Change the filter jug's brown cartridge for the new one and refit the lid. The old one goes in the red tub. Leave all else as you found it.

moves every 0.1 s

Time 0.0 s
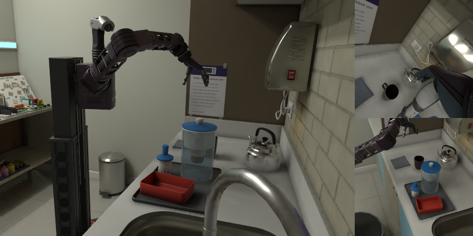C513 R520531561500600500600500500081t513490603i518589604m503590605r489590602l476588586e449491512

R499499501
B500500494
B500500480
R499500501 B500500462
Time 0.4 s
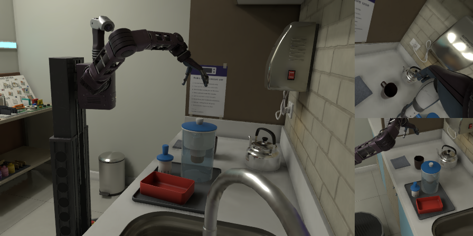C513 R518531557500600500600500496081t513490603i518589604m503590605r489590602l476588586e447491511

B500500446
B500500438
B500500438
B500500445
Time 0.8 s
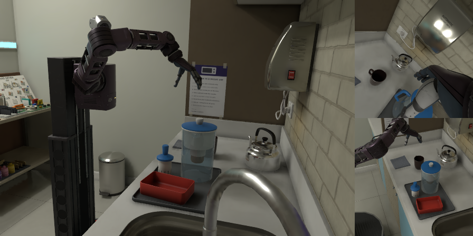C513 R508531535500600500598500479081t513490603i518589604m503590605r489590602l476588586e431491502

B500500460
B500500480
hold
hold
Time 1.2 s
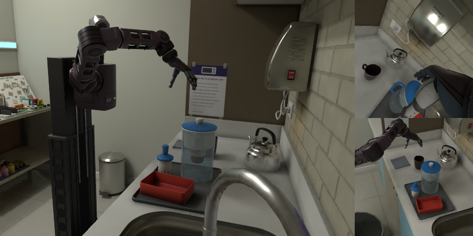C513 R504531528500600500596500474081t513490603i518589604m503590605r489590602l476588586e423491500

hold
hold
hold
R505506489t500507501i500492501m500492500r500492500l500494503
R513514477t500512501i500488501m500488500r500488500l500491504
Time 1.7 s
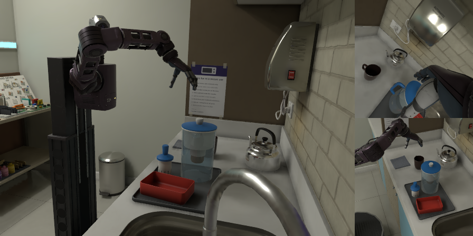C513 R505532527500600500597500474081t513491604i518587605m503588605r490588602l476587587e424492499

R519522464t500512501i500487501m500488500r500488500l500492504
R522525458t500512500i500489500m500488500r500488500l501493503
R523526456t500512500i500489500m500488500r500488500l501489502
R522525457t500504500i500499500m500499500r500495500l500493501
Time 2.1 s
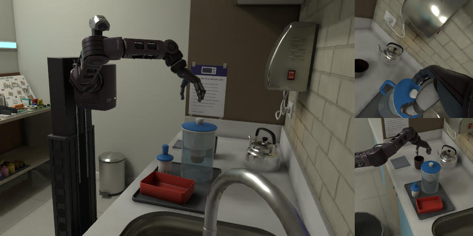C513 R514541511499600500597501474052t513507605i518570606m503572605r490571602l477575592e427500496

R518520466t501516498i500493499m500496499r500495500l500494500
R513514476t500503500i500498500m500498500
R508508487t501515498i500490499m500493499l500498500
R503503495t499496500i500499500m500497500
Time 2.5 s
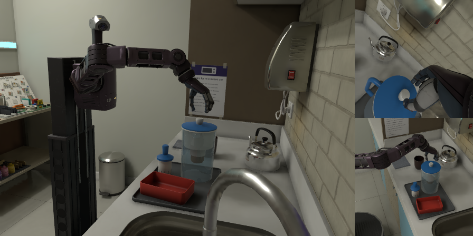C513 R520548500499600500597501474037t513517604i518565605m503568605r490567602l477569592e431505496

Ri500501500
hold
hold
hold
hold
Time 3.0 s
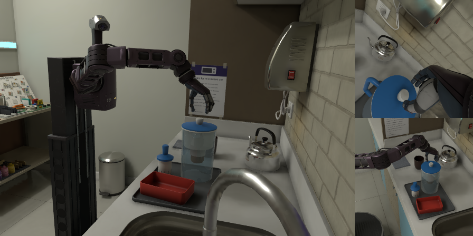C513 R521548499500600500597500474041t512513604i518566605m503566605r490567602l477569592e431506495

hold
R499498502
R499498503
hold
hold
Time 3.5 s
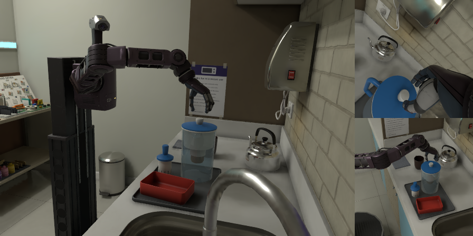C513 R521548500500600500596500474041t512513604i518566605m503566605r490567602l477569592e431505496

hold
R499512501
R499524501t500505500i500495500m500496500r500495500l500494500e499506497
R499528501
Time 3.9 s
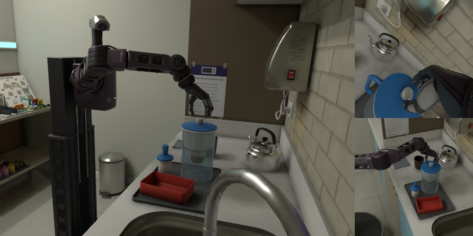C513 R520554500500600500596500474037t512515604i518564605m503564605r490564602l477565592e431507495

R499522502i500495500m500496500r500495500l500494500
R499513502t500504500i500495500m500496500r500495500l500495500
Ri500495500m500496500r500495500l500495500
Rt500503500i500495500m500496500r500494500l500495500
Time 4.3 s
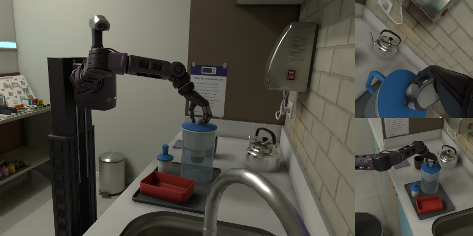C513 R520559500500600500596500474027t512519604i518557605m503559605r490558602l477559592e431509494

Rt500503500i500495500m500496500r500494500l500495500
Rt500503500i500495500m500496500r500494500l500495500
Rt500503501i500499500m500496501r500494500l500495500
Rt500499500m500496500r500494500l500495500
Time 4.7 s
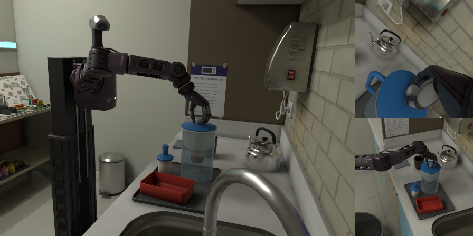C513 R520559500500600500596500474022t512521605i518555606m503555606r490551602l476553592e431509494

R499494502t500502500i500497499m500500499r500497500l500497500
R499484504t501507499i500494499m500500499
R497478513t501510498i500494499m500500499
R494480527t501509498m500498500
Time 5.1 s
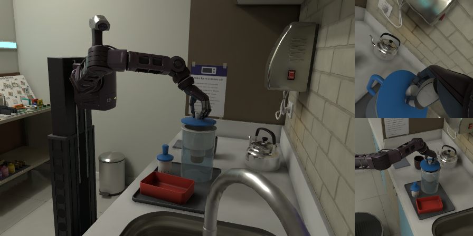C513 R520553503500600500597500474020t512522605i518554606m503556605r490548602l476550592e431507495

R492487541i499494498m500497499
R490493550t501509498i499493498
R489499555t501510497i499492497e505485510
R489504556e509486513
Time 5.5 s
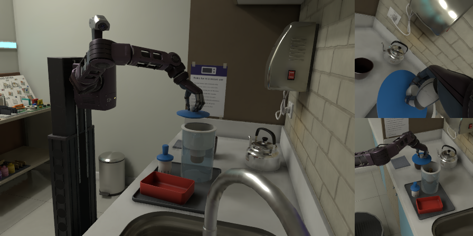C513 R516552522500600500596500474019t513522604i517553605m503555605r490548602l476550592e432501498

R489510555t501512497i500491498m500496499r500499500l500498500e512489514
R490515554e516493515
R490522551e520497516
R491530547e523502516
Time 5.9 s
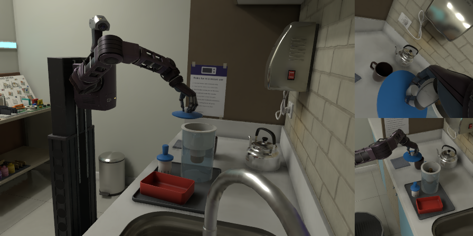C513 R511559543500600500596500474019t512523604i518553606m503555605r490547602l476549592e438498504

R492538540
R494544531
R496550520
R498554511t501510498i499492498
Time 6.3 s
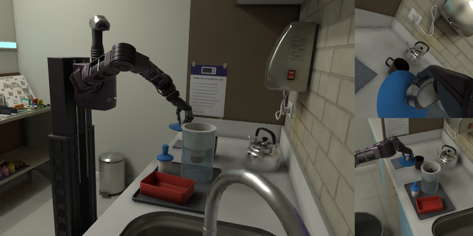C513 R509578554500600500597500474019t512522604i518553606m503555605r490547602l476548592e448504510

R499554505t501509498i499493498
R499556502t501510497e516535503
R499554501t501512497i500492497e514533504
R499548501t501513497e511535503
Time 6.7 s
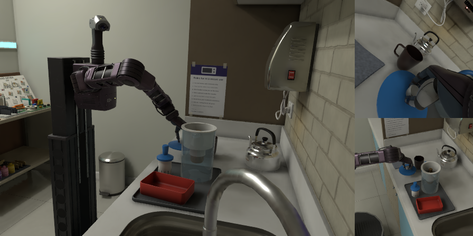C513 R509600554500600500597500474019t512522604i518553606m503555605r490547602l476548592e455518511

R499538502e506537499
R499527501e501532496
R500515500t501506499i499496499m500498500e500518498
Rt500499500i499500500m500499500
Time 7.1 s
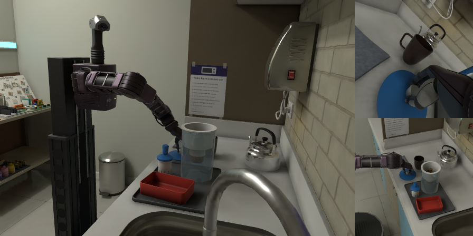C513 R509610554500600500597500474019t512522605i518553606m503555605r490547602l476548592e456529511

Rt500498500i500502500m500502500r500502500l500502500
Rt500496500i500504500m500505500r500505500l500505500
R499500501t500492500i501512500m500510500r500511500l500511500
Rt500494500i500510500m500507500r500515500l500515500
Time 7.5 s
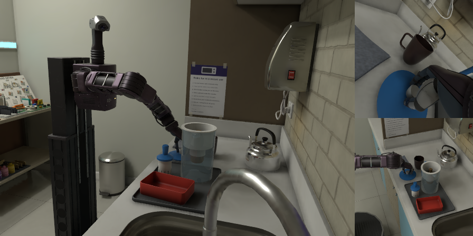C513 R509610554500600500597500474033t512516605i518561606m503562605r490555603l476556592e456530511

Ri500506500
Rt501500500l501507500
hold
hold
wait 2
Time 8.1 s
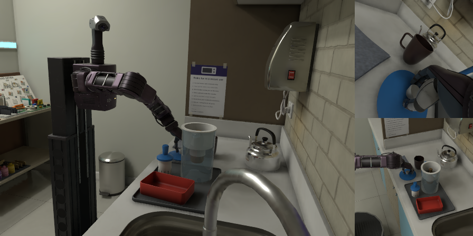C513 R509610554500600500597500474037t513515605i518564606m503564605r490564602l477566592e456530511

R499488501
R499474501
R500459501
R500450501
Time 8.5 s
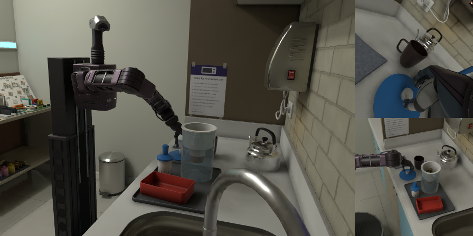C513 R509601554500600500597500474037t513515605i518564606m503564605r490564602l477566592e455524510

R500443499
R500442495
R502445485e478466491
R504449476e475472488
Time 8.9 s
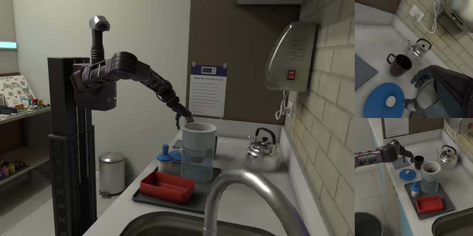C513 R509579551500600500597500474037t513515605i518564606m503564605r490564602l477566592e448510507

R506455466e473480485
R507462459e473488484
R509469453e474494484
R510474450
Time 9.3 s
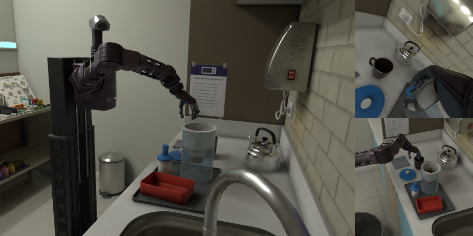C513 R513563535500600501597500474037t513515605i518564606m503564605r490564602l477566592e437504500

R510480448
R510485447
R510490445
R509493447
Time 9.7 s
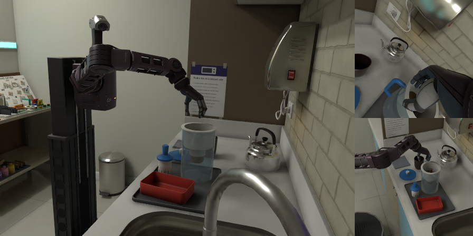C513 R518556513500600501596500474037t513515605i518564606m503564605r490564602l477566592e432506495

R507499458
R505503471
R502504487
R501503497
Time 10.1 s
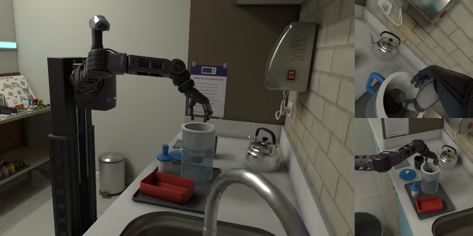C513 R520557500500600500597501474037t513515605i518564606m503564605r490564602l477566592e431510494

hold
hold
hold
R499509501
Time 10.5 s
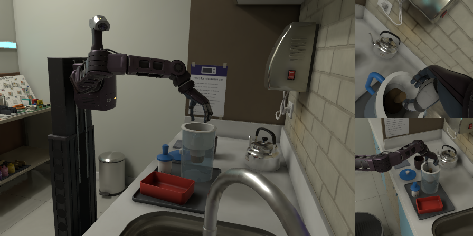C513 R520557500500600500597500474037t513515605i518564606m503564605r490564602l477566592e431510494

R499519500e500505498
R499527500e501507498
R500527501t500506500i500493500m500495500r500494500l500496500
R499523502
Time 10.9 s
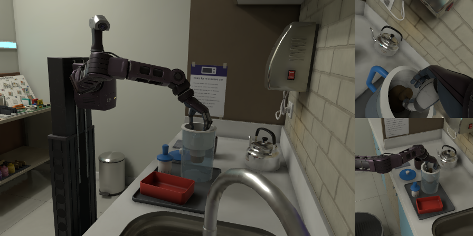C513 R520567500500600500597500474035t513516605i518563606m503563605r490563602l477565592e432513493

R499516502t500506500i500493500m500495500r500494500l500496500
R499509501t500505500i500493500m500495500r500494500l500495500
Rt500505500i500493500m500495500r500494500
Rt500505500i500493500m500495500r500494500l500495500
